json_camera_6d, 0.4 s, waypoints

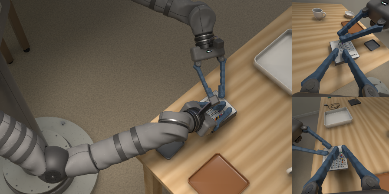R 236 38 1397, 66 -16 73, 61 68 -40, 10. L 221 -6 1446, 21 97 7, -97 22 -10, 14. Camera 1315, -2 -49 -87
{"right": {"position": [0.236, 0.038, 1.397], "rotation": [0.437, -0.712, -0.550, 0.613, 0.683, -0.397], "gripper": 0.010}, "left": {"position": [0.221, -0.006, 1.446], "rotation": [0.114, 0.048, -0.992, -0.971, 0.219, -0.101], "gripper": 0.014}}

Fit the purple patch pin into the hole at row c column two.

{"right": {"position": [0.237, 0.043, 1.407], "rotation": [0.441, -0.712, -0.547, 0.613, 0.684, -0.395], "gripper": 0.010}, "left": {"position": [0.219, 0.000, 1.461], "rotation": [0.123, 0.066, -0.990, -0.970, 0.218, -0.106], "gripper": 0.014}}
